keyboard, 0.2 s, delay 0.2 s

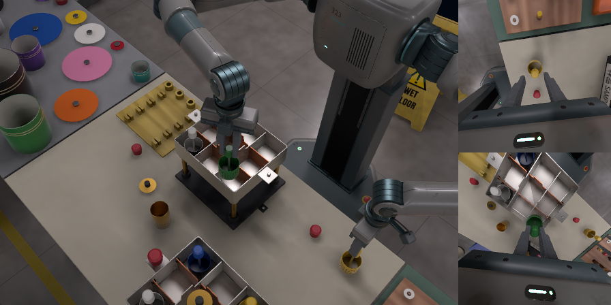R 5 983 689, 0 100 0, 96 0 -28, 23. L 359 1161 507, 0 100 0, -71 0 -71, 50. Base. Camera 2111, 0 82 57, 100 -1 0

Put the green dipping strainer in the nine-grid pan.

R> x10
